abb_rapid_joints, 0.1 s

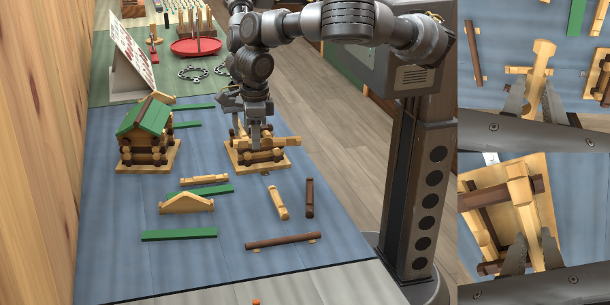R joints 100 -2 -111 89 -68 10 -89, 499 2 98, 0 0 -100, 100 0 0, 21. L joints 118 34 -121 106 -70 18 -31, 518 273 201, 0 0 -100, -18 -98 0, 22. Torso joints 740. Base. Camera 790 1429 838, -15 -86 -49, -98 19 -4
T_ROB_R: MoveAbsJ [100.2,-2.5,-111.4,88.8,-68.4,10.4,-88.9], vmax, fine, tool0;
T_ROB_R: g_MoveTo 20.8;
T_ROB_L: MoveAbsJ [118.3,33.6,-120.6,106.2,-70.3,18.5,-30.7], vmax, fine, tool0;
T_ROB_L: g_MoveTo 22.3;
Set_torso [740.5];
Set_base [0.0,0.0,0.0];

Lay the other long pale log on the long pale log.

T_ROB_R: MoveAbsJ [98.6,-2.8,-112.3,88.1,-67.5,9.1,-89.2], vmax, fine, tool0;
T_ROB_R: g_MoveTo 0.0;
T_ROB_L: MoveAbsJ [118.3,33.7,-120.6,106.3,-70.3,18.5,-30.7], vmax, fine, tool0;
T_ROB_L: g_MoveTo 0.0;
Set_base [0.1,0.0,0.0];
